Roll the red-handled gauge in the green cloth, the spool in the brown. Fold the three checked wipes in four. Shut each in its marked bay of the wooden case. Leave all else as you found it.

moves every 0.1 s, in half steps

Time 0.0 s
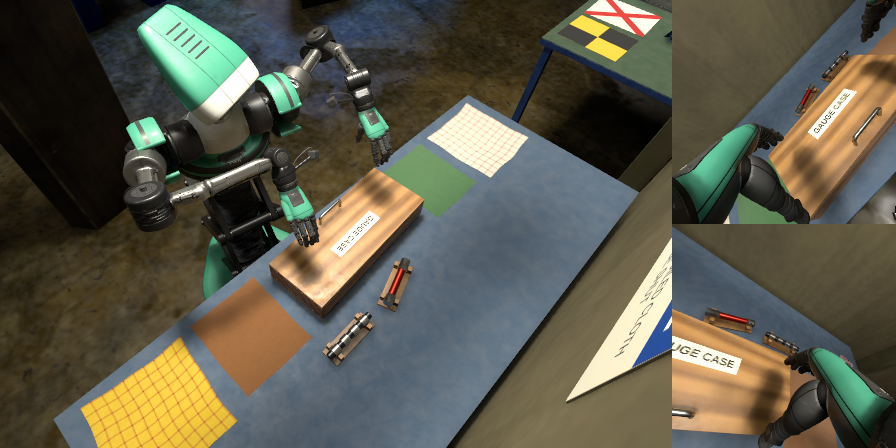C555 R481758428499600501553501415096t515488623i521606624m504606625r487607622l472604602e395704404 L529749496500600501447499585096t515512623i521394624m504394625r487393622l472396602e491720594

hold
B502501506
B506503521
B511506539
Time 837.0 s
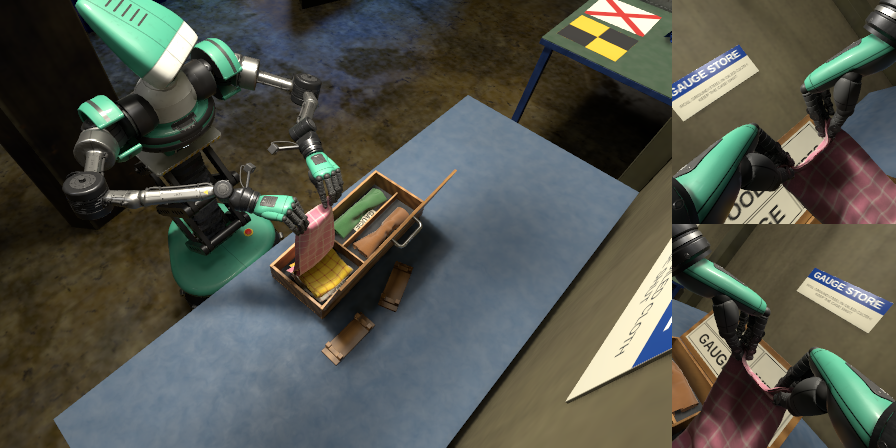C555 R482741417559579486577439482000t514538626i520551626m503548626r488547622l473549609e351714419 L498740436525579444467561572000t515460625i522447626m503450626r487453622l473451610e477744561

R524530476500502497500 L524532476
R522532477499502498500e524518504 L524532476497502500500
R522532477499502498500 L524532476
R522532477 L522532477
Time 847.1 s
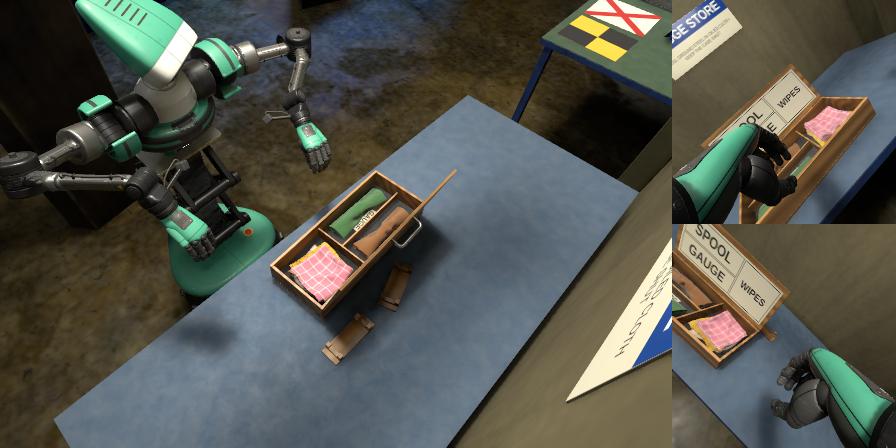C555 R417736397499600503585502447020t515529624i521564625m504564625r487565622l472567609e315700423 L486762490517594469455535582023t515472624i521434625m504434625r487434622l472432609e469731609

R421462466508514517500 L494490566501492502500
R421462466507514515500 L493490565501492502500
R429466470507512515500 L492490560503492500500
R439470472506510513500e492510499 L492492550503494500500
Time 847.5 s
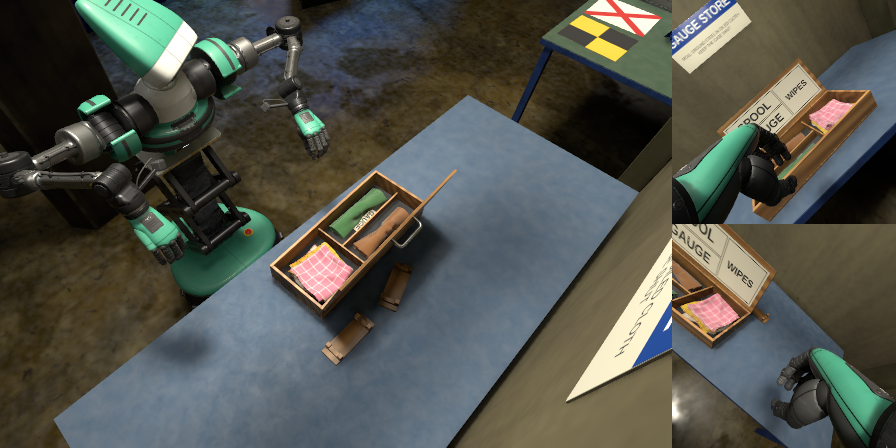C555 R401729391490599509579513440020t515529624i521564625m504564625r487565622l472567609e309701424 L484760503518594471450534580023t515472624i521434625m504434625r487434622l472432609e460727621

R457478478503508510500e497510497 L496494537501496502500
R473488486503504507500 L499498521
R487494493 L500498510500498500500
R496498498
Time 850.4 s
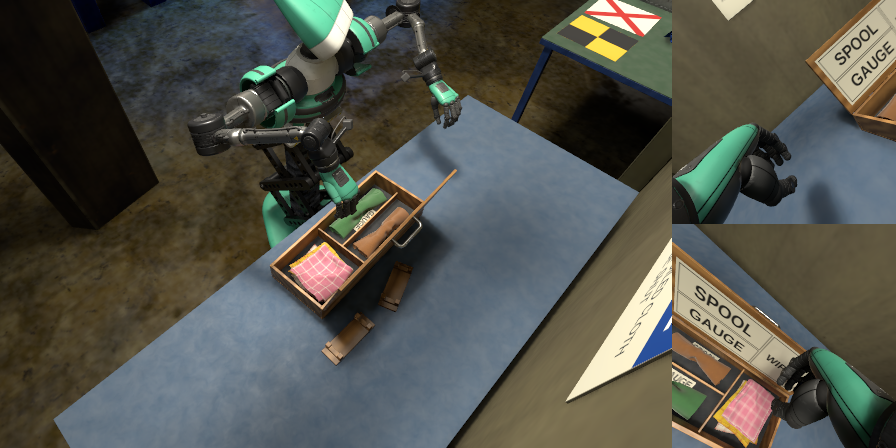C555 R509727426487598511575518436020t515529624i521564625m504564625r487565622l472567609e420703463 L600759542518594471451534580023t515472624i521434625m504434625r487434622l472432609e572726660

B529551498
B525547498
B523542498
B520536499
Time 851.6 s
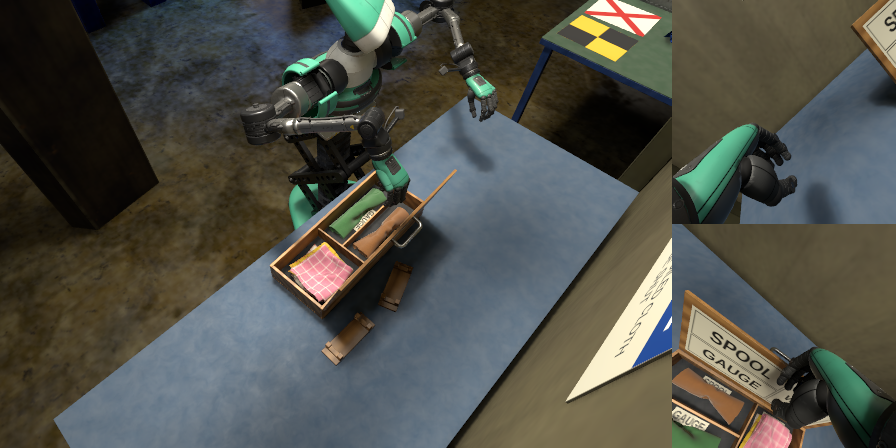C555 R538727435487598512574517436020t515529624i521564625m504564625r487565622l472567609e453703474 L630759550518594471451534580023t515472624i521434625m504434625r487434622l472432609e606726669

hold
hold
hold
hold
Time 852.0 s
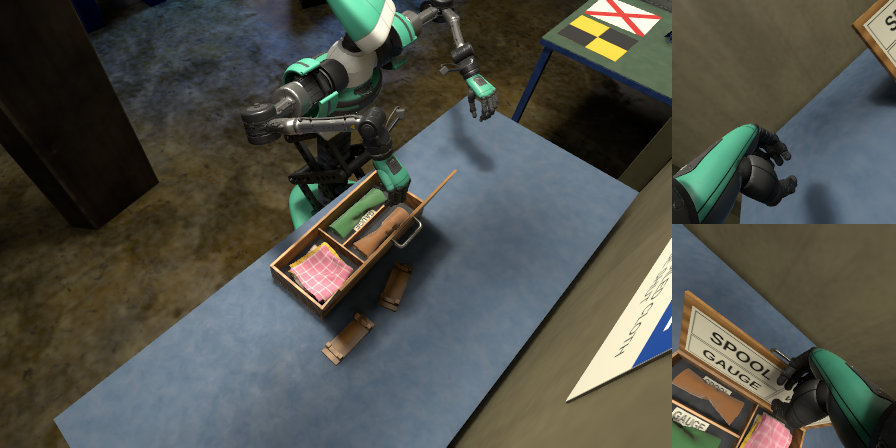C555 R539727435487598512574518436020t515529624i521564625m504564625r487565622l472567609e453703473 L630759551518594471451534580023t515472624i521434625m504434625r487434622l472432609e606726669

R502500496t500498500i500503500m500502500r500502500l500502500
R509502492501500502500
R520506484503500503500
R527508476504500505500
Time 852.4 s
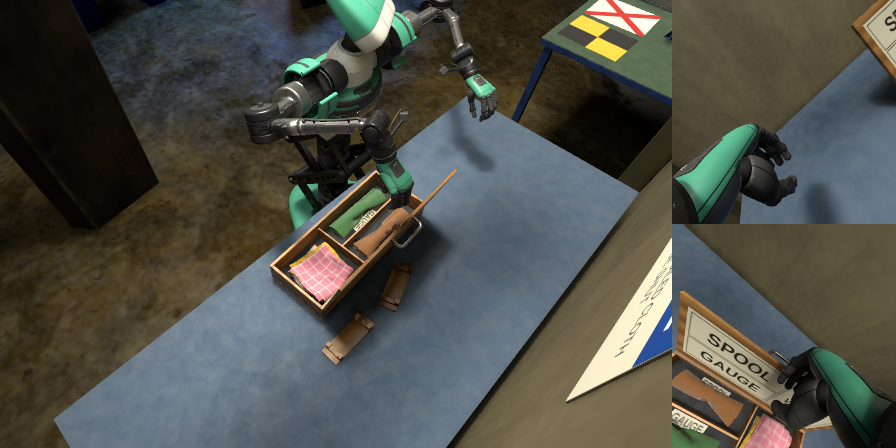C555 R541727432485598513574519436024t515527624i521567625m504566625r487567622l472569609e455702473 L630759551518594471451534580023t515472624i521434625m504434625r487434622l472432609e606726669

R533510468505500506500
R538510464505500506500
R539512463505500506500
R539512463505500506500
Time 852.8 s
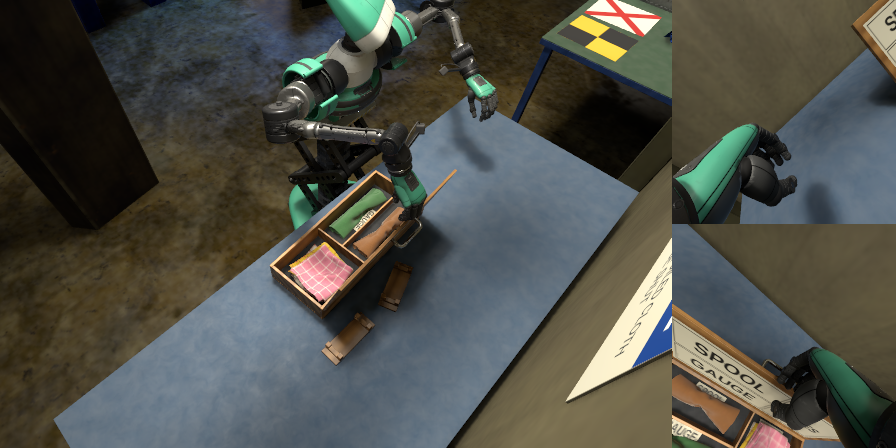C555 R549730425481597517573526437024t515527624i521567625m504566625r487567622l472569609e467699471 L630759550518594471451534580023t515472624i521434625m504434625r487434622l472432609e606726669

R538516464506500508500
R536520465508500509500e577492500
R536528468510500512500
R533534471511500514500
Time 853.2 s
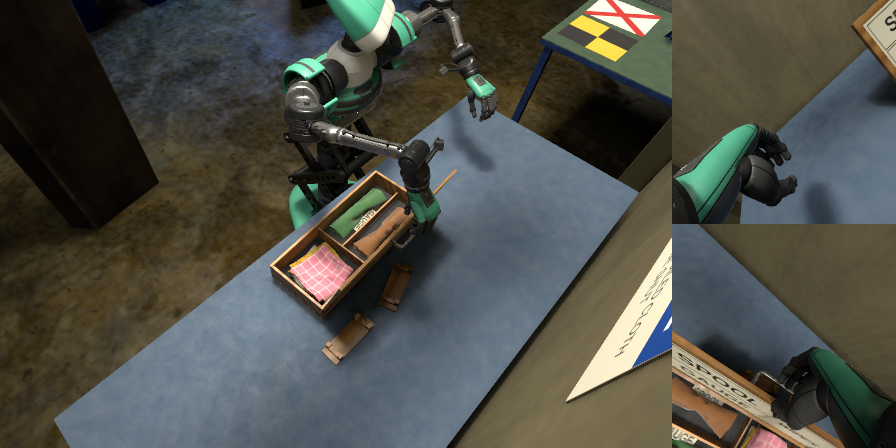C555 R556734419473593524571536439024t515527624i521567625m504566625r487567622l472569609e483698471 L630759550518594471451534580023t515472624i521434625m504434625r487434622l472432609e606726669

R530542476513500516500
R522542482513500516500
R512540490513500516500
R503534497510500512500
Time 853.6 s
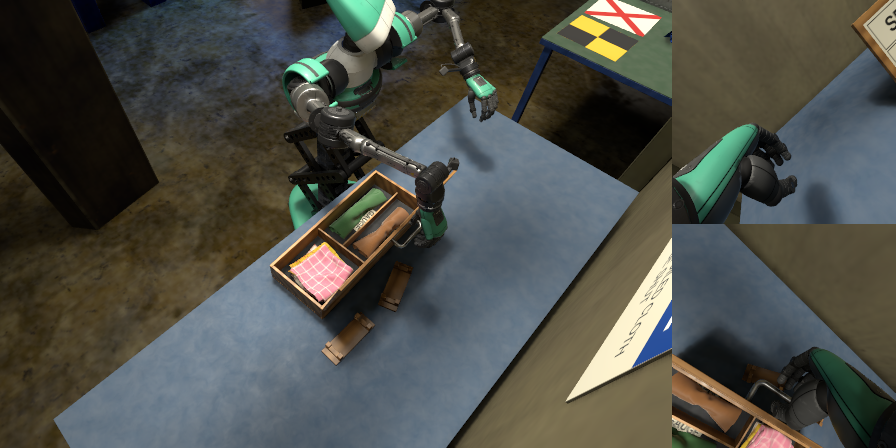C555 R559743416463587532566549443024t515527624i521567625m504566625r487567622l472569609e503704473 L630759550518594471451534580023t515472624i521434625m504434625r487434622l472432609e606726669

R498524501508500509500
R498514501
R498508501503500503500
hold
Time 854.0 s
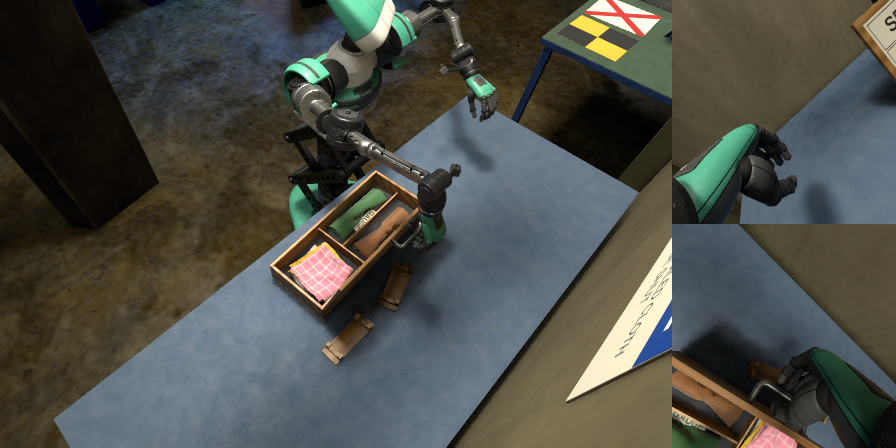C555 R559746416460585535564553445024t515527624i521567625m504566625r487567622l472569609e509707474 L630759550518594471451534580023t515472624i521434625m504434625r487434622l472432609e606726669

R500500500
hold
hold
R500500500
R500502500
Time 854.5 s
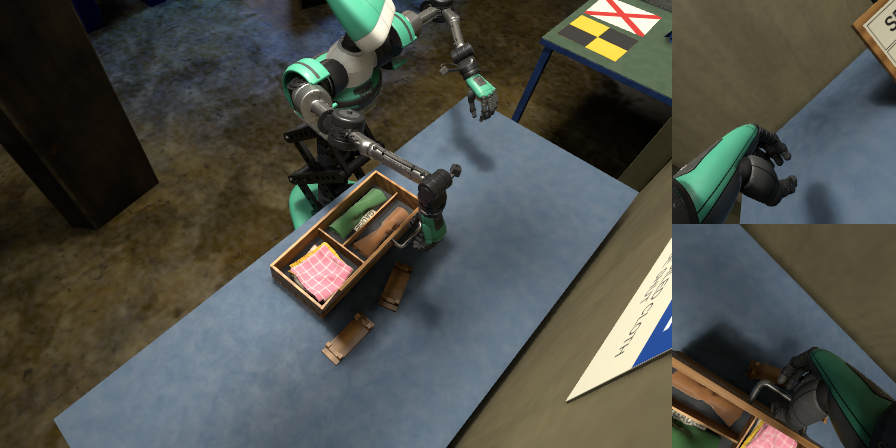C555 R559746416460585535564553445024t515527624i521567625m504566625r487567622l472569609e510707475 L630759550518594471451534580023t515472624i521434625m504434625r487434622l472432609e606726669

R498506501
R497510503501500502500
R496510501
R497512503501500502500
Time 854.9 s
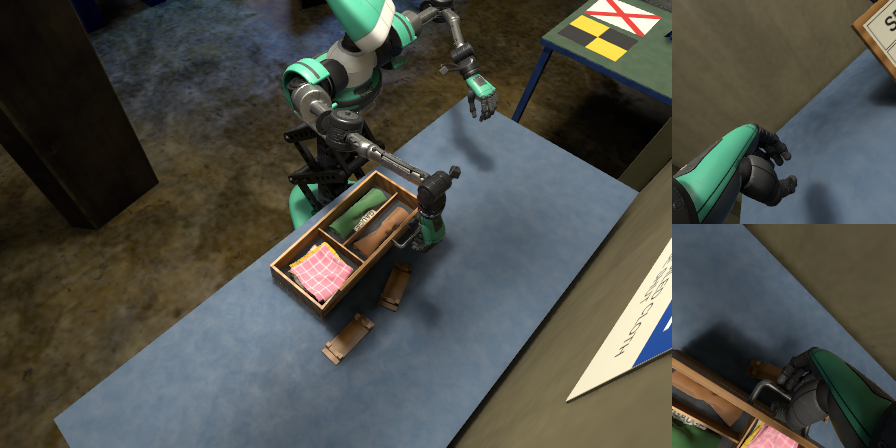C555 R558748416459584535564554445024t515527624i521567625m504566625r487567622l472569609e509708474 L630759550518594471451534580023t515472624i521434625m504434625r487434622l472432609e606726669

R497512503501500502500
R495512504501500502500
R495512504501500502500
R495510504501500502500
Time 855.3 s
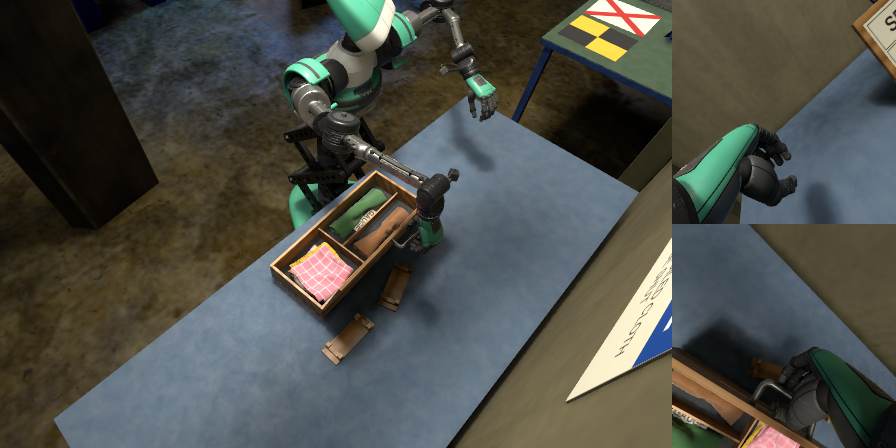C555 R558750417458583536563555446024t515527624i521567625m504566625r487567622l472569609e506708472 L630759550518594471451534580023t515472624i521434625m504434625r487434622l472432609e606726669

R497506503
R497504503
hold
hold
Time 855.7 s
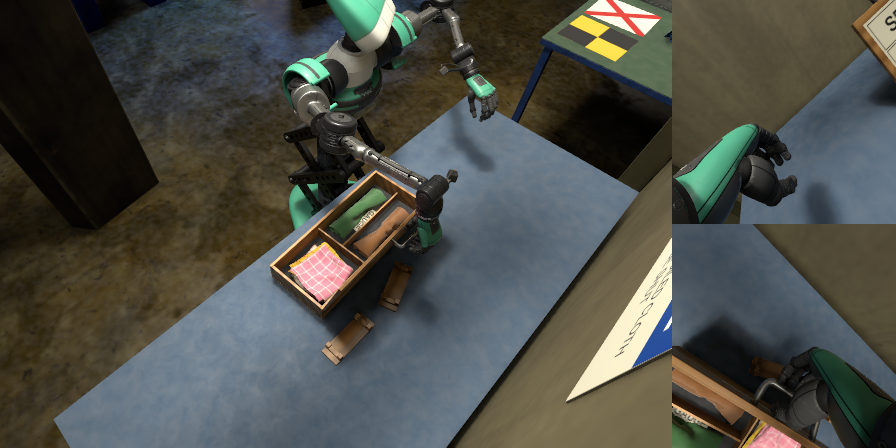C555 R557751417458583536563556446024t515527624i521567625m504566625r487567622l472569609e504708472 L630759550518594471451534580023t515472624i521434625m504434625r487434622l472432609e606726669

hold
Rt500503500i500499500m500497500r500497500l500497500
Rt500505500i500496500m500495500r500494500l500495500
Rt500505500m500495500l500495500
Rt500505500i500496500m500495500r500494500l500494500
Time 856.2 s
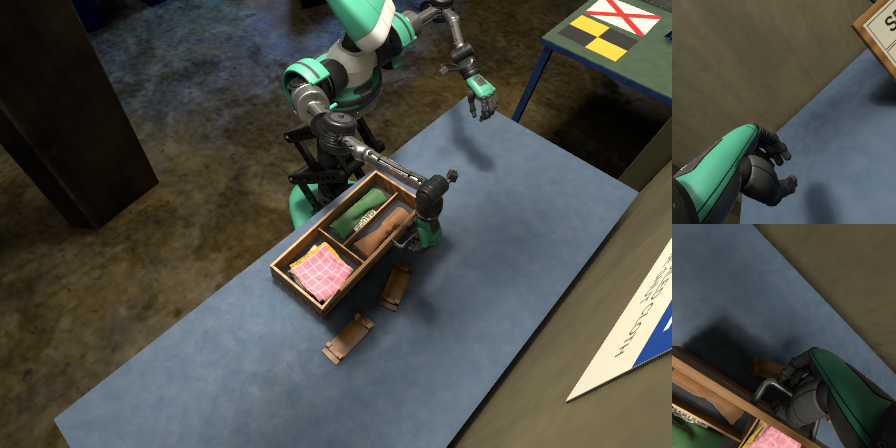C555 R557751417458583536563556446017t515531624i521564625m504562625r487562622l472565609e504708472 L630759550518594471451534580023t515472624i521434625m504434625r487434622l472432609e606726669

Rt500504500i500496500m500495500r500494500l500494500
Rt500504500i500496500m500495500r500494500l500494500
Rt500504500i500496500m500495500r500494500l500494500
Rt500504500i500496500m500495500r500494500l500494500
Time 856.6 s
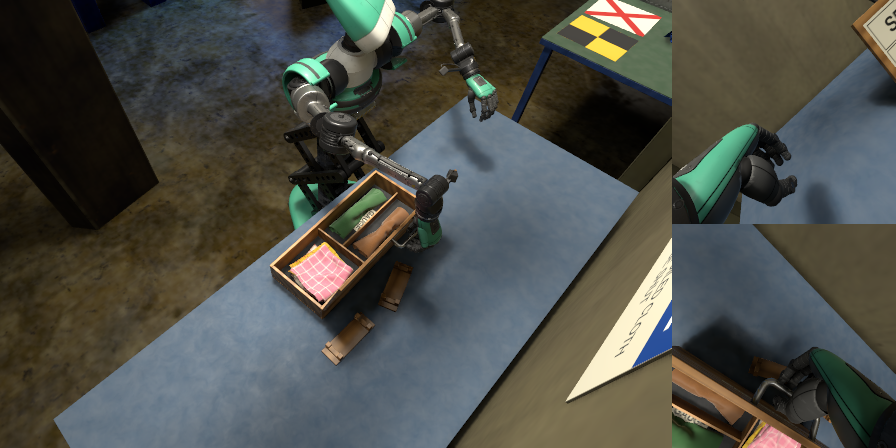C555 R557751417458583536563556446007t515536624i521559625m504556625r487555622l472558609e504708472 L630759550518594471451534580023t515472624i521434625m504434625r487434622l472432609e606726669

Rt500504500i500496500m500495500
Rt500504500i500496500m500495500l501497500
Rt500505500i500496500m500497500l501499500
Rt500501500i500496500
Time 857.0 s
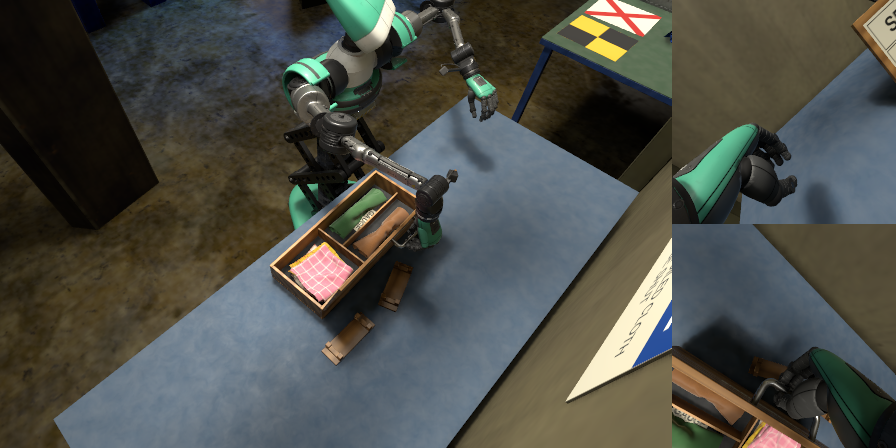C555 R557751417458583536563556446000t515540625i521555625m504551626r487551622l472554610e504708472 L630759550518594471451534580023t515472624i521434625m504434625r487434622l472432609e606726669

Rt500502499i500498500r500499500l500498499
Rt501509497i500498499m500498499r500496500
Rt502516494i500495497m500496498l501498499
Rt502521491i499492496m501495497
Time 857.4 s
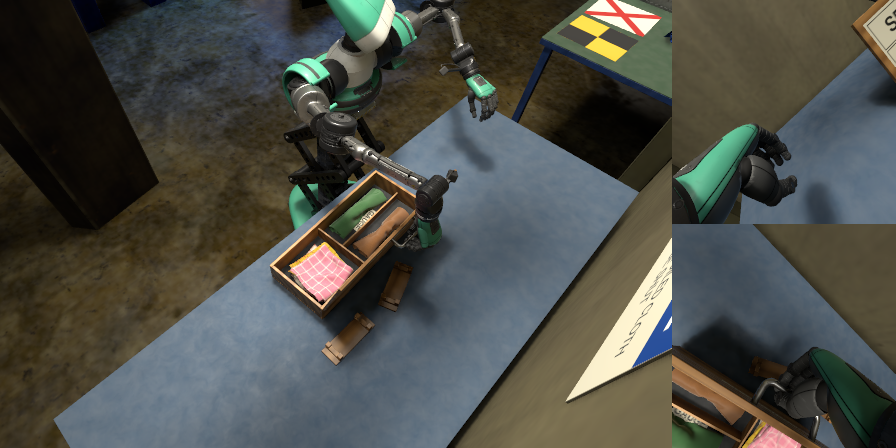C555 R557751418458583536563556446000t515541624i521552625m504549625r487548622l472554609e504708472 L630759550518594471451534580023t515472624i521434625m504434625r487434622l472432609e606726669

Rt502520492
hold
hold
hold
R498498501
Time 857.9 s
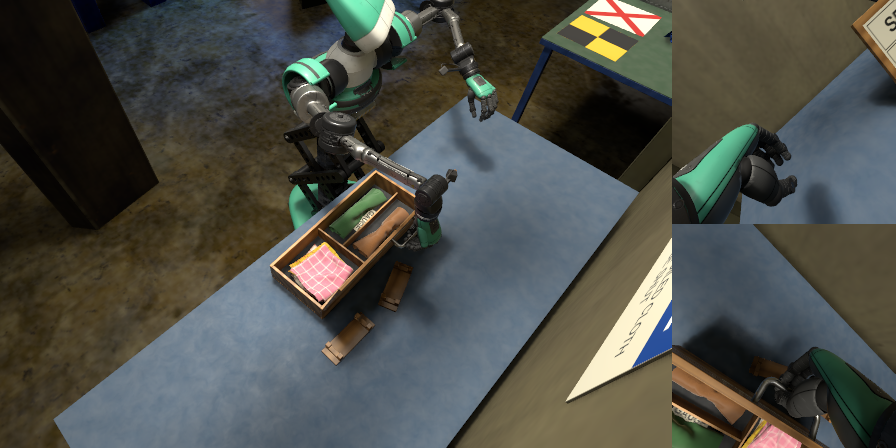C555 R557751418458583536563556446000t515543624i520552624m505548624r487547622l472555610e504708472 L630759551518594471451534580023t515472624i521434625m504434625r487434622l472432609e606726669

R494496505499502498500
R484490513497502497500
R475484520495502497500e432472488
R466480528495502497500
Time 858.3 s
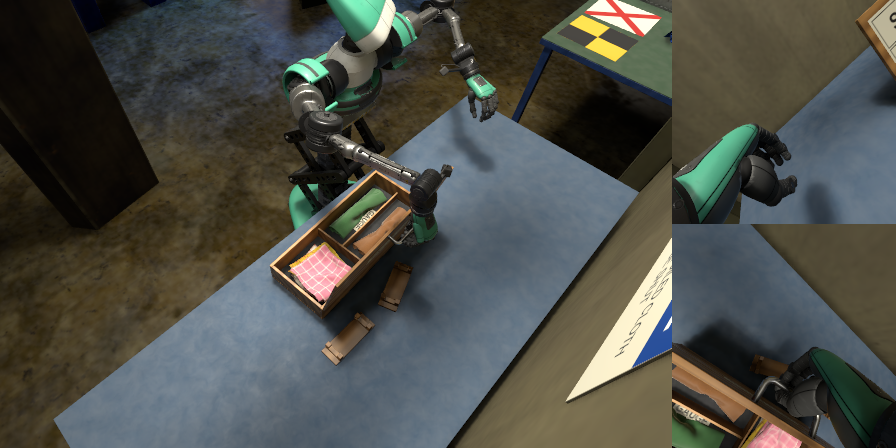C555 R554750420460585535564553445000t515544624i520553624m505549624r487547622l472556610e495705470 L630759550517594471451534580023t515472624i521434625m504434625r487434622l472432609e606726669

R461480531496502495500
R461482531
R461486531497500497500
R461488531496500495500
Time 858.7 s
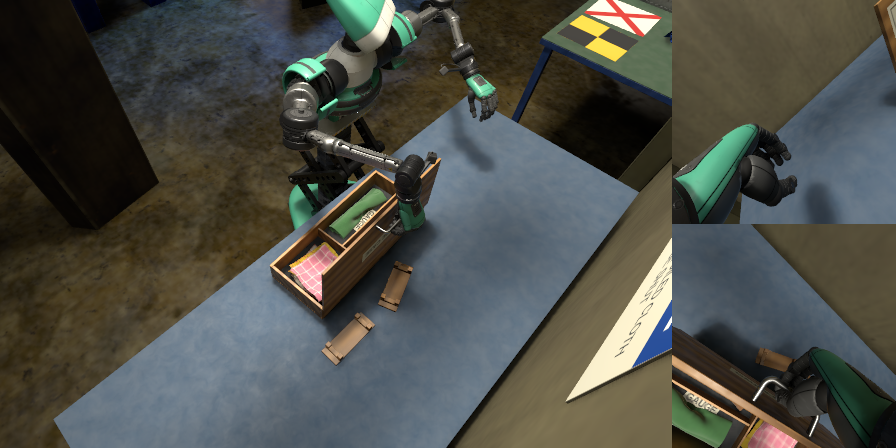C555 R546747427462587532566550444000t515544623i520553625m505549624r487547622l472556610e479702469 L630759550517594471451534580023t515472624i521434625m504434625r487434622l472432609e606726669

R460490533496502495500
R460494533496502495500e434502507
R460496533496502495500e438502509
R460500533497500497500
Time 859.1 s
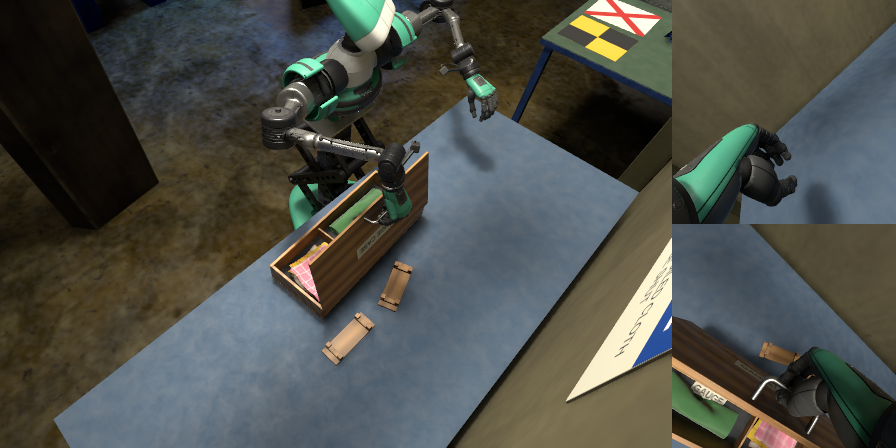C555 R538746434466589530567546442000t515544623i520553625m505549624r487547622l472556610e465703470 L630759551517594471451534580023t515472624i521434625m504434625r487434622l472432609e606726669

R460502533497500497500
R461506531
R461506531499502498500
R461510531497502497500
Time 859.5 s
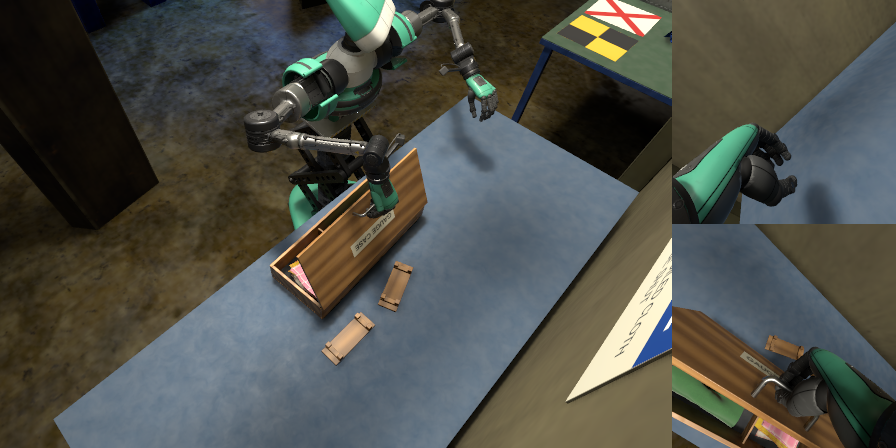C555 R530748441467590529568543441000t515544623i520553625m505549624r487547622l472555610e453707472 L630759550517594471451534580023t515472624i521434625m504434625r487434622l472432609e606726669

R463512530
R463516530499500498500
R463518527497500500500
R466518525
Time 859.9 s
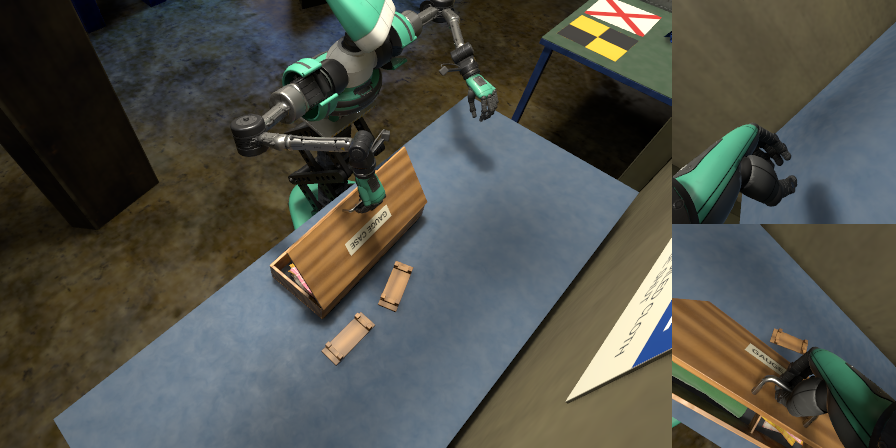C555 R523751447469591526569541440000t515544623i520553625m505549624r487547622l473555610e444714474 L630759551517594471451534580023t515472624i521434625m504434625r487434622l472432609e606726669

R472516520499502498500
R480512514
R488508507
R495504504
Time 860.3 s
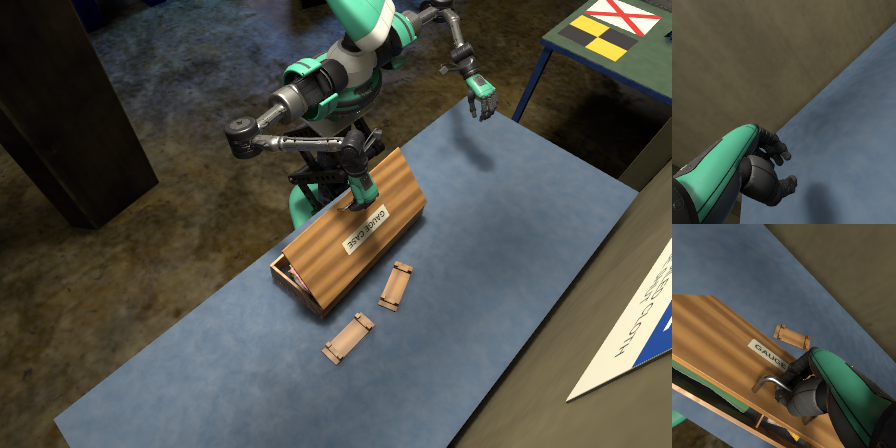C555 R519754450470592526569540440000t515544623i520553625m505549624r487547622l473555610e439719476 L630759551518594471451534580023t515472624i521434625m504434625r487434622l472432609e606726669

hold
hold
R497502500
R493504503
R486510509
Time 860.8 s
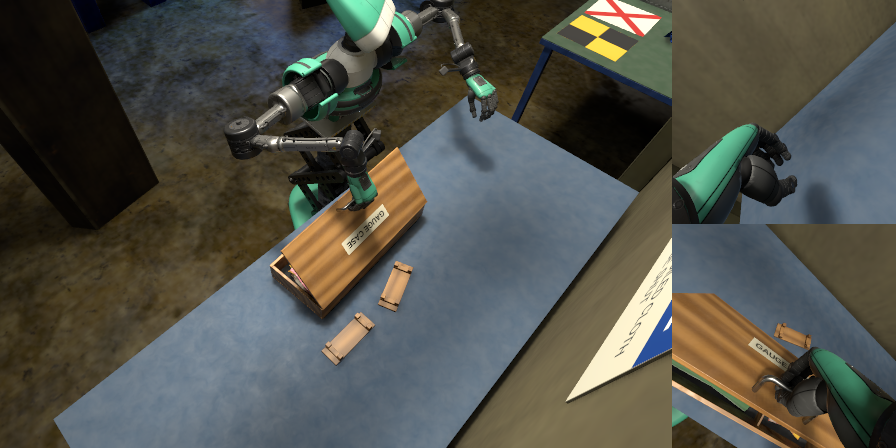C555 R518755451470592526569540440000t515544623i520553625m505549624r487547622l473555610e438720477 L630759551518594471451534580023t515472624i521434625m504434625r487434622l472432609e606726669

R483516514
R478522518
R477526519
R475530520499500498500
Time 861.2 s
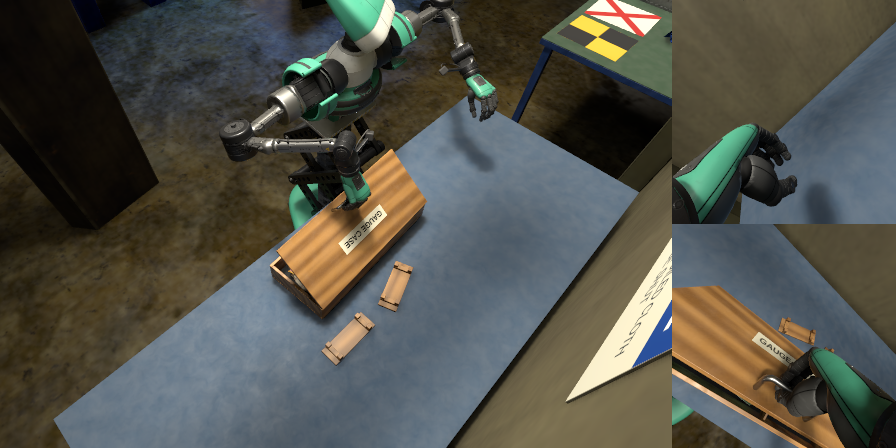C555 R514759455470592526569540440000t515544623i520553625m505549624r487547622l473555609e434725479 L630759551518594471451534580023t515472624i521434625m504434625r487434622l472432609e606726669

R477532519
R478532518
R479534515
R480536514e479534522
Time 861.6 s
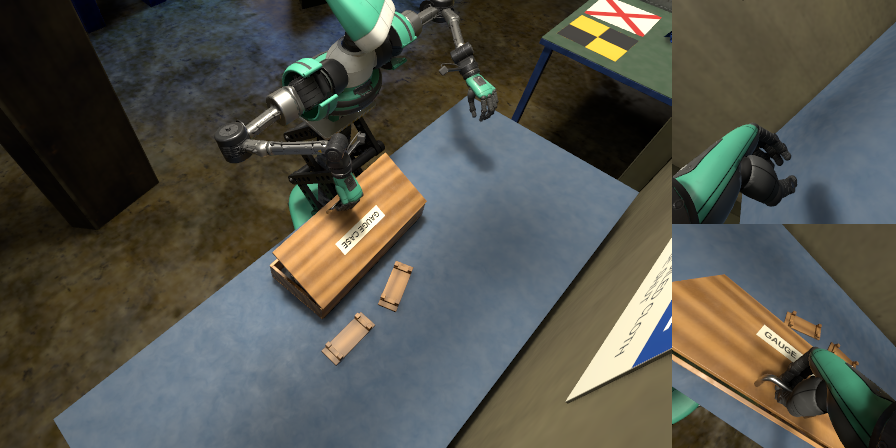C555 R509766459471592526570539440000t516544624i520553625m505549624r487547622l473554609e428731484 L630759551518594471451534580023t515472624i521434625m504434625r487434622l472432609e606726669

R482536512e481536521
R486538511499500498500
R486540511
R486540509
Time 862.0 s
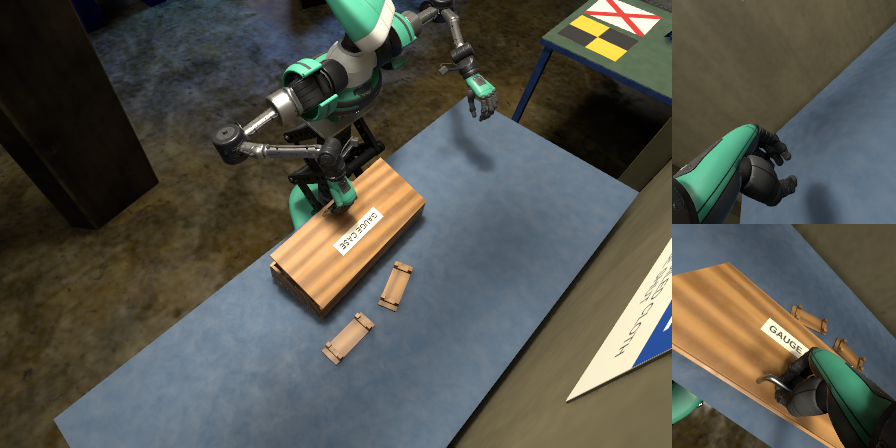C555 R506774463472593525570538440000t516544624i520553625m505548624r487547622l473554609e424738489 L630759551518594471451534580023t515472624i521434625m504434625r487434622l472432609e606726669

R489540506
R491538505
R494532502
R497524500
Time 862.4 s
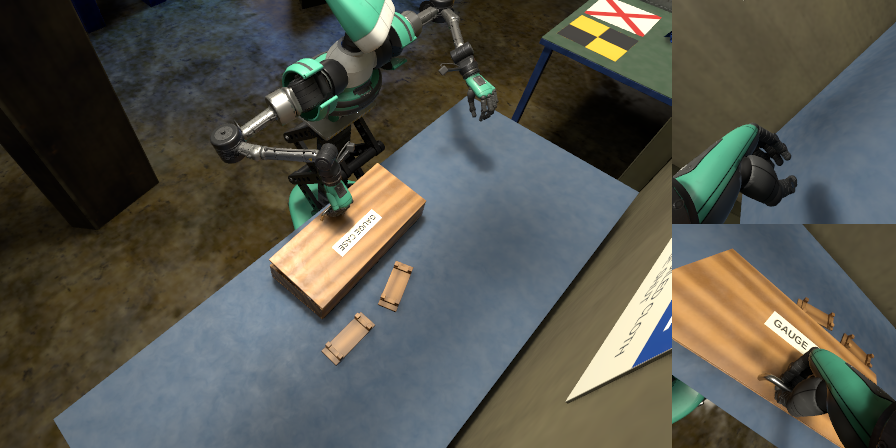C555 R503781465471592525570538440000t516543624i520553624m505548624r487547622l473553609e421742493 L630759551518594470451534580023t515472624i521434625m504434625r487434622l472432609e606726669

R500514497
R503506495
hold
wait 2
R504500492
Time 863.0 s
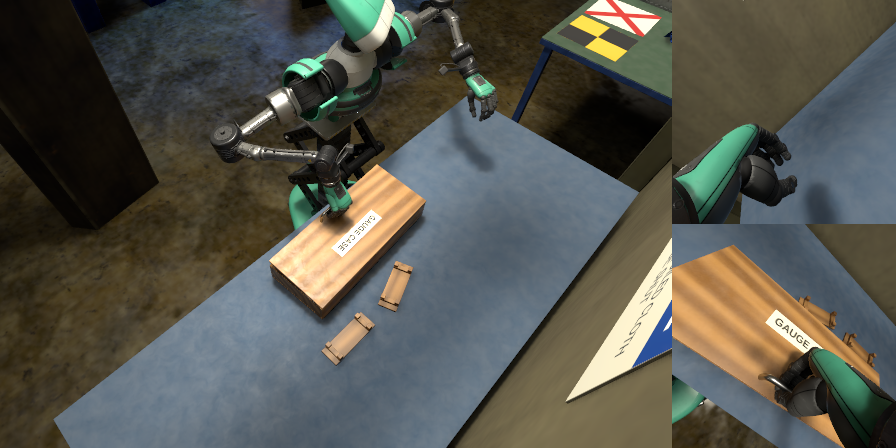C555 R503782465472593525570538440000t516543624i520553624m505548624r487547622l473553609e421742494 L630759551518594470451534580023t515472624i521434625m504434625r487434622l472432609e606726669

R503504495
R503508495
R503508495
R503506495
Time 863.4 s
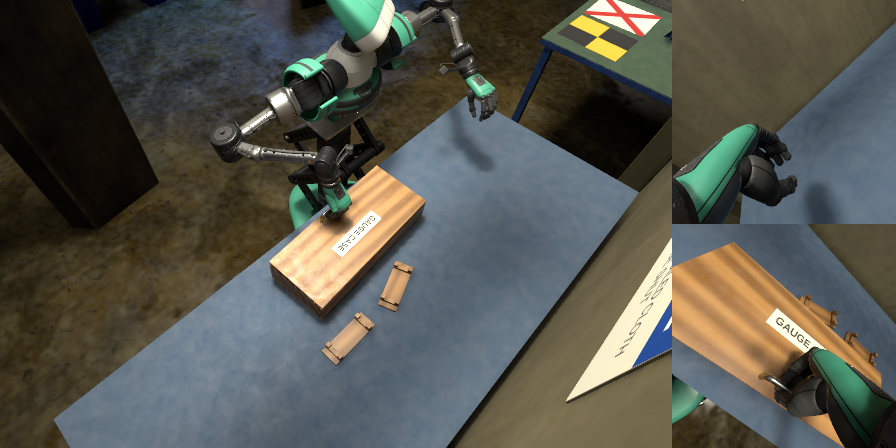C555 R503784465472593525570538440000t516543624i520552624m505548624r487547622l473553609e421742494 L630759551518594470451534580023t515472624i521434625m504434625r487434622l472432609e606726669

R503506495
R503506495500500500500
R503506495
R505504493
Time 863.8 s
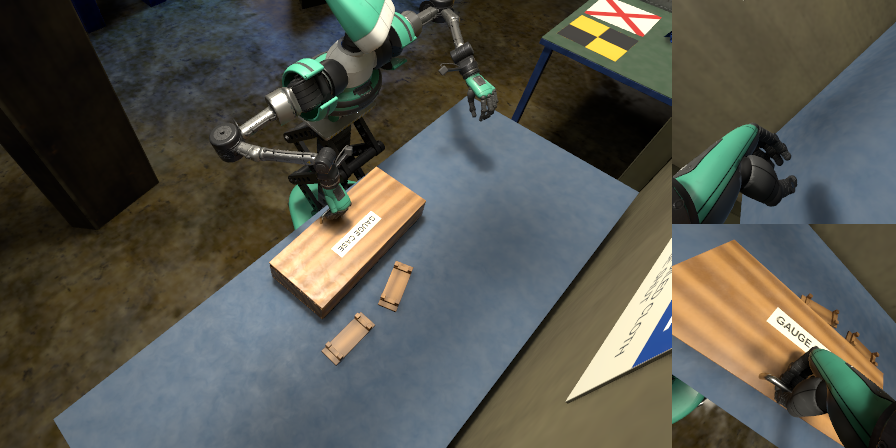C555 R502785465472593525570538440000t516543624i520552624m505548624r487547622l473553609e420743495 L630759551518594470451534580023t515472624i521434625m504434625r487434622l472432609e606726669

R505502493
R505502493
R505502493
R505502491
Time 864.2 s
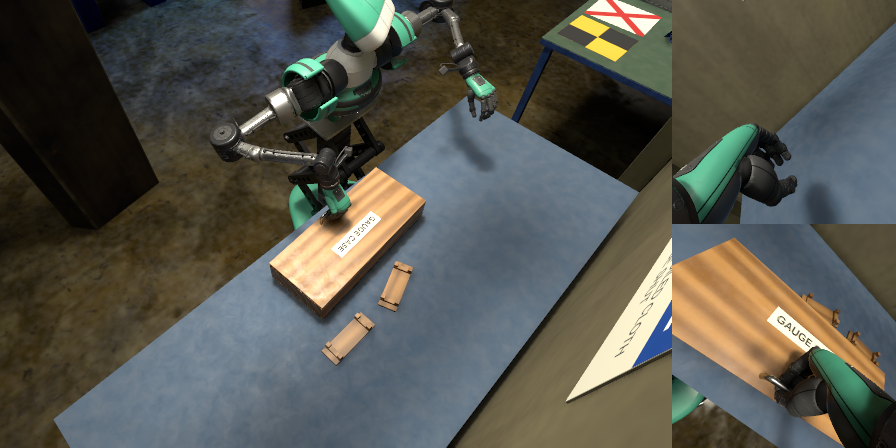C555 R502786466472593525570538440000t516543624i520552624m505548624r487547622l473553609e420743496 L630759551518594470451534580023t515472624i521434625m504434625r487434622l472432609e606726669

R505502491
R507502492
R507502492
R507502492
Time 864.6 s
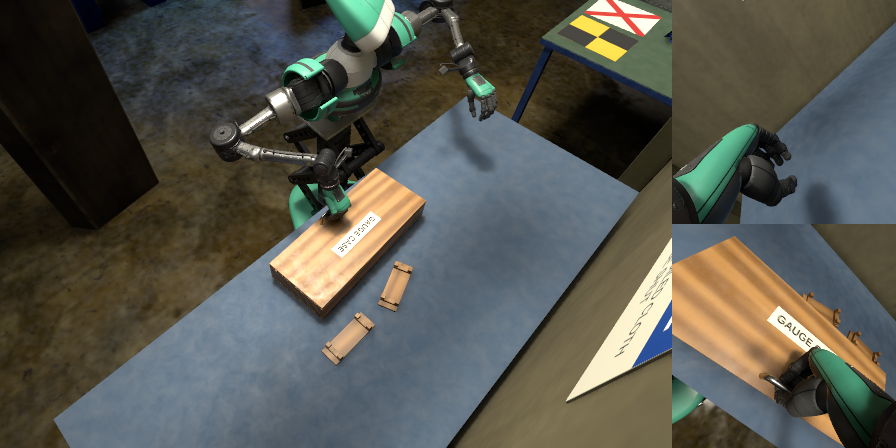C555 R502787466472593525570538440000t516542624i520552624m505548624r487547622l473553609e420743496 L630759551518594470451534580023t515472624i521434625m504434625r487434622l472432609e606726669

R507502492
hold
hold
hold
R503498495
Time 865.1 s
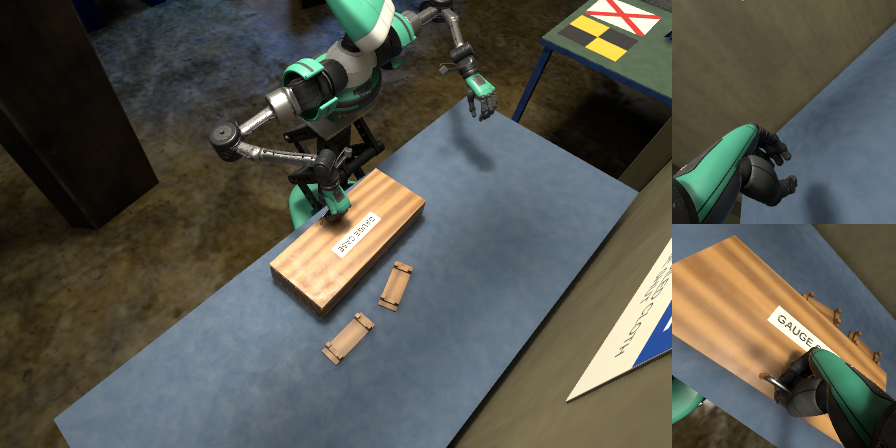C555 R502787466472593525570538440000t516542624i520552624m505548624r487547622l473553609e420743496 L630759551518594470451534580023t515472624i521434625m504434625r487434622l472432609e606726669

R500500497
R499500498
R497498500
R499498498
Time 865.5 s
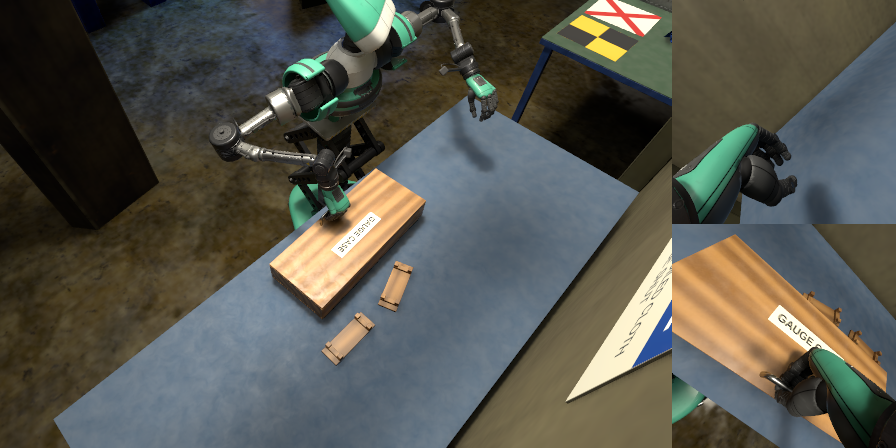C555 R502788466472593525570538440000t516544624i520553625m505548624r487547622l473553609e419744497 L630759551518594471451534580023t515472624i521434625m504434625r487434622l472432609e606726669

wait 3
R500500497
R500502497
R500504497
hold
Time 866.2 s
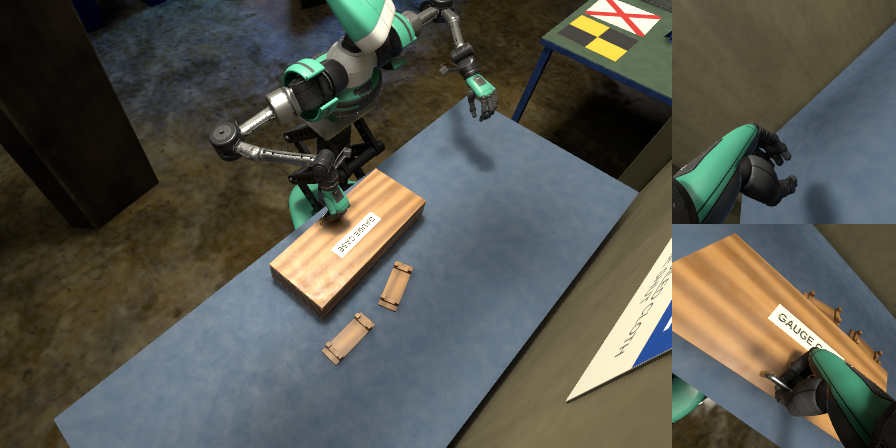C555 R501788466472593525570538440000t515544624i520553625m505548624r487547622l473553609e419744497 L630759551518594471451534580023t515472624i521434625m504434625r487434622l472432609e606726669

R502504499
R502498499
hold
hold
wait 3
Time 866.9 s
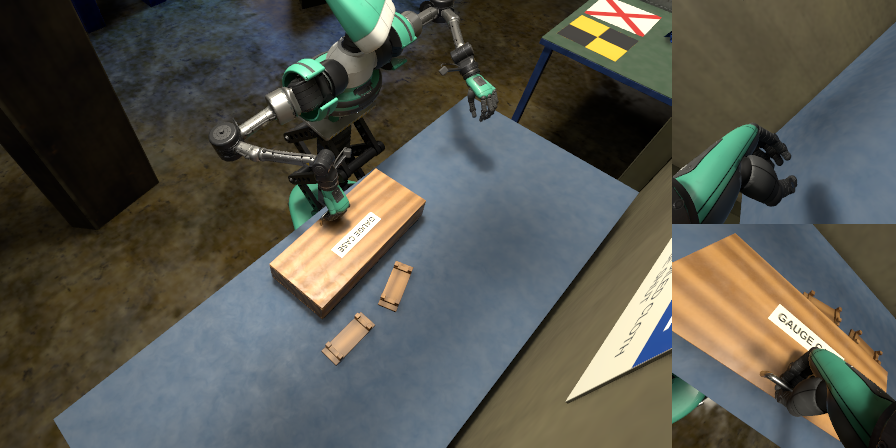C555 R501788466472593525570538440000t515544624i520553625m505548624r487547622l473553609e419743497 L630759551518594471451534580023t515472624i521434625m504434625r487434622l472432609e606726669

R502500499
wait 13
R502502499t502514494i500494497m500499499r500502500l499501500
Rt501501498i500502500m499507501r499511501l499507501
Rt500487501i501512501m499518503r500515500l499511501
Rt500481501i500515501m499515501r500516500l500514500
Ri500515501m500513500r501509499l500509500
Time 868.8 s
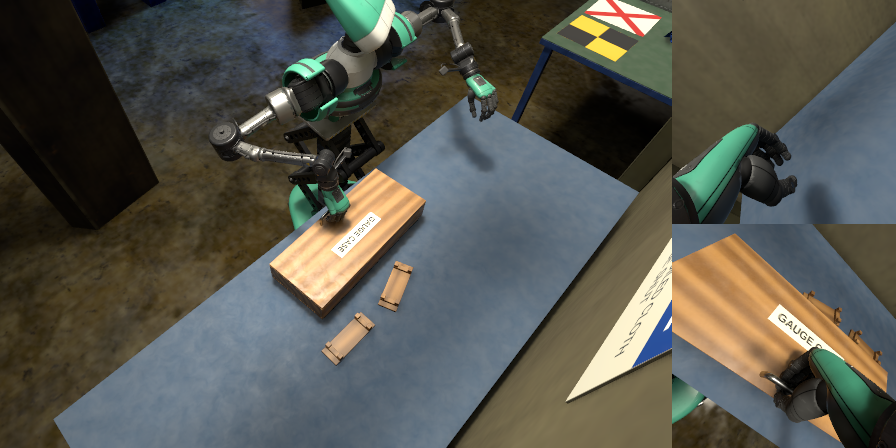C555 R502788466472593525570538440008t515535624i521558624m504558624r487560622l472563610e419743497 L630759551518594471451534580023t515472624i521434625m504434625r487434622l472432609e606726669

Ri500514502m500513501r500508500l501507499
R499504498500500500500i500514502m500512501l500504500
Ri501514502m500511502r500504500
Ri501514502m500510502
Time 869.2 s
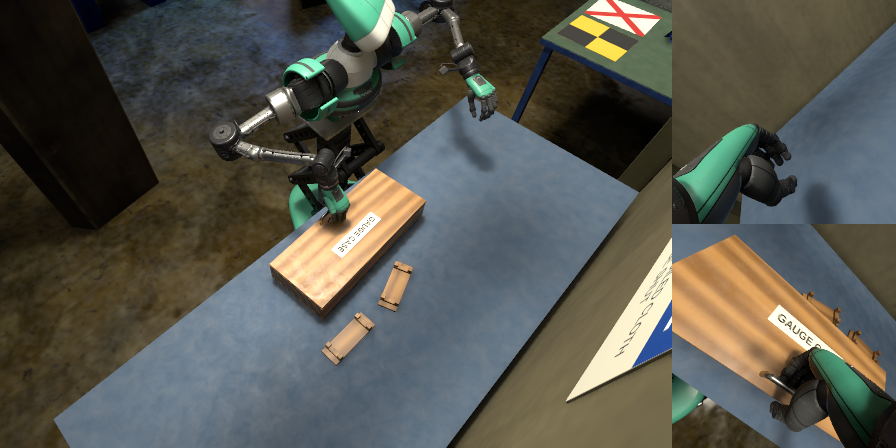C555 R501787466472593524570537439025t516525624i521564623m504566623r487568622l472570609e419743497 L630759551518594470451534580023t515472624i521434625m504434625r487434622l472432609e606726669

Ri501514503m500509503
Ri501514503
R502506499i500514503m499509503
Ri500515503m499508503
R503506497i500515503m499508503
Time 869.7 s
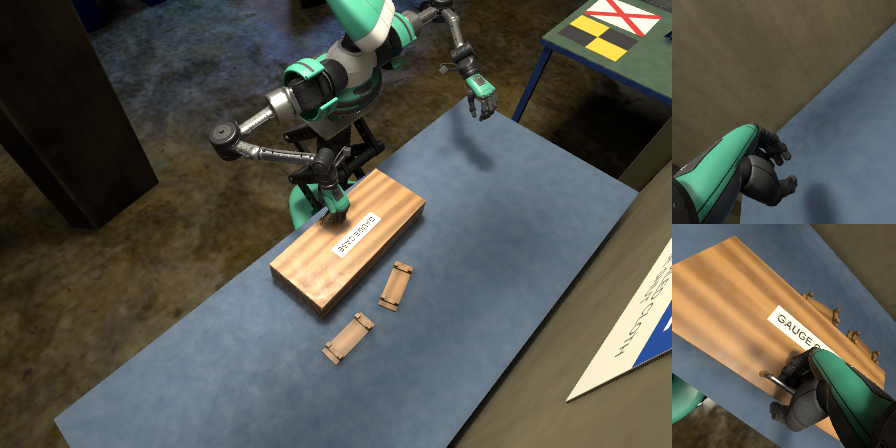C555 R501787466472593524570537439028t516525624i521566624m504569624r487569622l472571610e419743497 L630759551518594470451534580023t515472624i521434625m504434625r487434622l472432609e606726669

Ri501515503m500507503
R502506496i501515502
Ri501515502m500506503
R502506496m500505503
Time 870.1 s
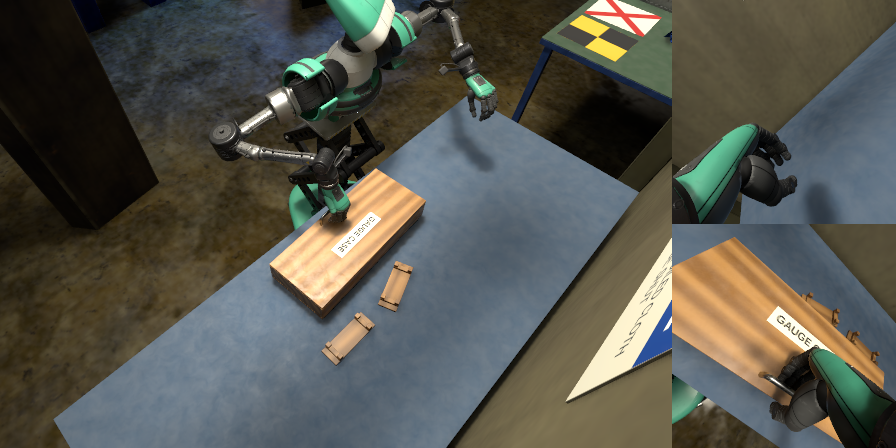C555 R502786466472593524570537439029t516525624i521568625m504570626r487569622l472571610e419743497 L630759551518594470451534580023t515472624i521434625m504434625r487434622l472432609e606726669

R502504499
R502504499m500505502
Rm500504501
R500504497
Ri500511501m500503500
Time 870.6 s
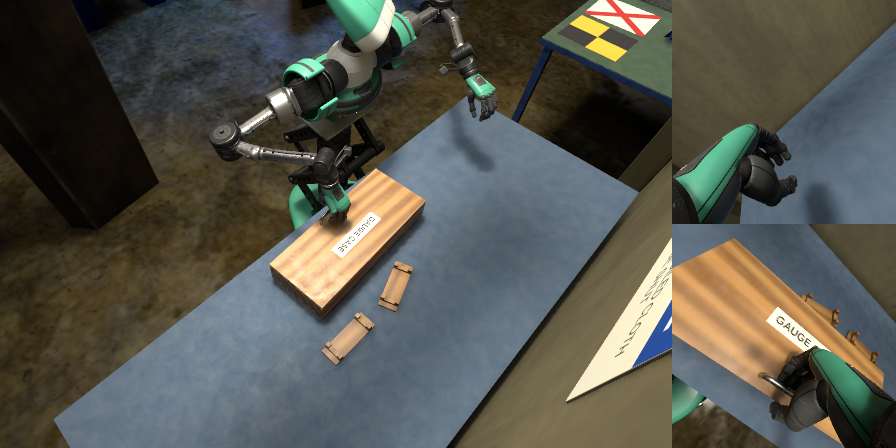C555 R502786466472593524570537439032t516525624i521571626m504572627r487569622l472571610e419743496 L630759551518594471451534580023t515472624i521434625m504434625r487434622l472432609e606726669

Ri500510501m499502500
R502506499i500509501m499500500
Ri500508500m500499499
Rm500498499
R500502497i500507501
R502496496m500498499
